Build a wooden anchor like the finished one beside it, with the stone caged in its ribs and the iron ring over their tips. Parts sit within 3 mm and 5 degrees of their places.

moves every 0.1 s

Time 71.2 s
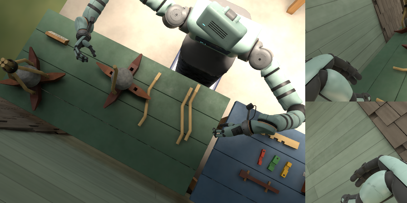C580 R432748342567491426432453444027t513520605i518559605m503559605e464757442 L570772266463591521584522550028t513481604i517440605m503440606e665779283

R500474513496495500500 L495531505492515493500t500502500
R501485506 L495534505492515493500
L496538504492515492500e489523496
L497540504492515492500
L497541504492515493500
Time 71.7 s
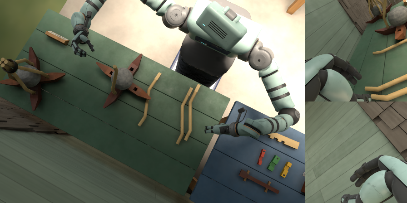C580 R431743344569489428433452443027t513520605i518559605m503559605e465756442 L568793268482597514597515520030t513482604i517440606m503439606e660790281

L498543503492515493500
L498545502492515493500
L498544502493514493500
L498541501493513493500e488523502
L499532501494511494500
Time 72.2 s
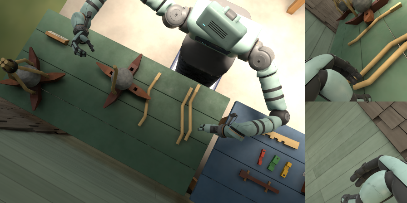C580 R431743344569489428433452443027t513520605i518559605m503559605e465756442 L567816268496600504600504494030t513482604i517440606m503439606e655802282

L500521501495508496500
L501510501497504498500
L501502501
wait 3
R502498500
hold
R502498500
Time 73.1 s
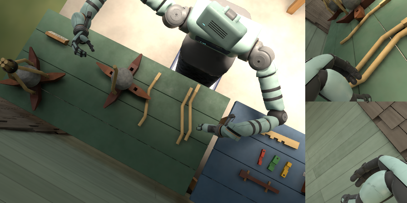C580 R432743344569489428433452443027t513520605i518559605m503559605e465756442 L566822268500600500599500486030t513482604i517440606m503439606e654805282

hold
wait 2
B500494500
B500482500
B500470500
B500460500
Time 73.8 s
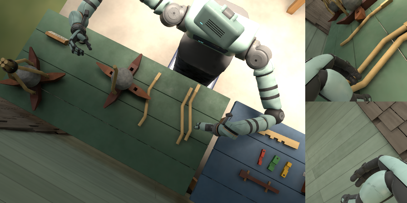C580 R429742345569490428434451443027t513520605i518559605m503559605e458756446 L563823270500600500599500486030t513482604i517440606m503439606e647805285

B501451500
B501444501
B501439501
B501437500
B501438500
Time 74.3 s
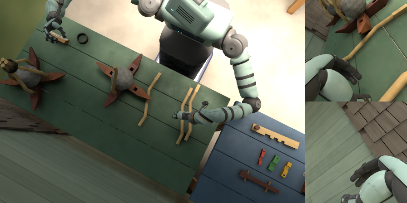C580 R401743359569489429433452443027t513520605i518559605m503559605e430756460 L536822284500600500599500487030t513482604i517440606m503439606e620805300

B500441500
B500446500
B501453500
B501463501
B500475500
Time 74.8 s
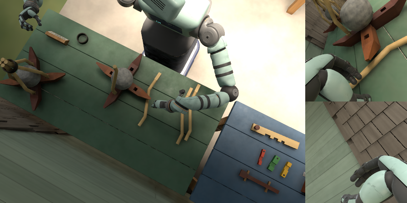C580 R372743374569489429433452443027t513520605i518559605m503559605e405756472 L507822299501600500599499487030t513482604i517440606m503439606e595805313

B500487500
hold
hold
hold
hold
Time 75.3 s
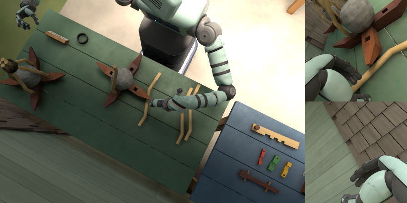C580 R371742375569489429434452443027t513520605i518559605m503559605e402756474 L505822300500600500599500487030t513482604i517440606m503439606e592805314

hold
hold
hold
hold
L492504502
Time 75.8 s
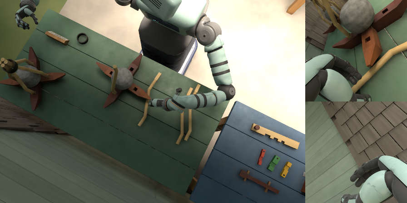C580 R370743375569489429434452443027t513520605i518559605m503559605e402756474 L505822300500600500599500487030t513482604i517440606m503439606e592805314

L482510503
L476513503
L475514504
L478513504
L483510503
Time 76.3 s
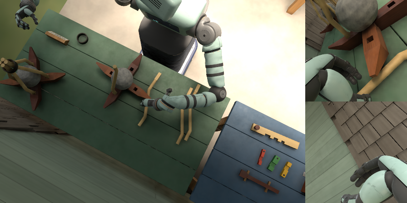C580 R370743375569489429433452443027t513520605i518559605m503559605e402756474 L493829302501600500599499486030t513482604i517440606m503439606e581810313

L491504502
L498500501
hold
hold
L502507500
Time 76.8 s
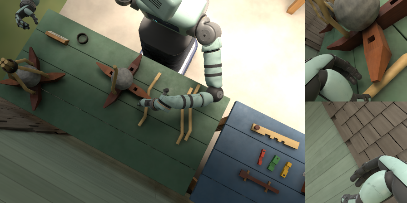C580 R370743375569489429434452443027t513520605i518559605m503559605e402756474 L490832302500600500599500487030t513482604i517440606m503439606e579811313

L501516500
L501517500
L501514500t500497500i500503500m500504500
L502508501t500495500i500506500m500506500
L502503501
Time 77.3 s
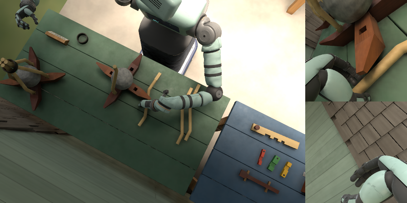C580 R370743375569489429434452443027t513520605i518559605m503559605e402756474 L490840302500600500599500487023t513479604i517443606m503443606e580816315

Lt500496500i500506499m500506499
Lt500496500i500506499m500506499
Li500505500m500506500
L502498500t500496500m500505500
L510498494t500498500i500500499m500500499e504503502
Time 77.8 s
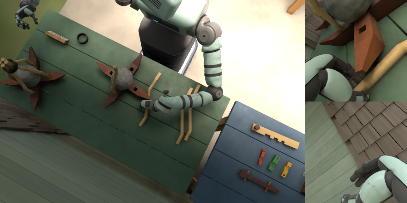C580 R370743375569489429433452443027t513520605i518559605m503559605e402756474 L490840301500600500599500487015t513477605i517449606m503449606e580816315

L518499488t500493498i500502499m500500499
L523499486t501489497i500505498m500502498
L524498485
L523498486t500490497i500508497m500505498
L519498488t500493498i500506498m500503499
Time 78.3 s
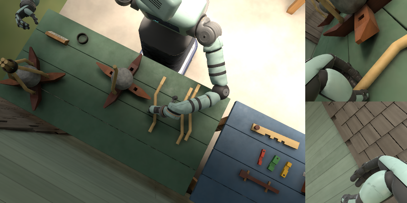C580 R370743375569489429434452443027t513520605i518559605m503559605e402756474 L501840294500600500599500487013t514474604i518448605m503449605e588815317

L511498493t500498500i500502500m500501500
Lt500501500i500499500m500499500
Lt500501500i500498500m500498500
Lt500501500i500497500m500497500
Lt500502500i500497500m500497500
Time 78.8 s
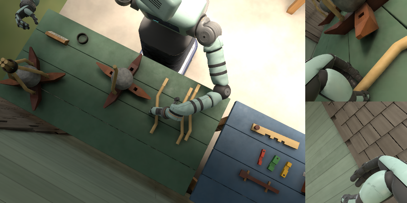C580 R370743375569489429434452443027t513520605i518559605m503559605e402756474 L503840292500600500599500487018t513477605i518446605m503447605e589815317

Lt500505500i500494500m500493500
Li500494500m500493500
hold
hold
hold
hold
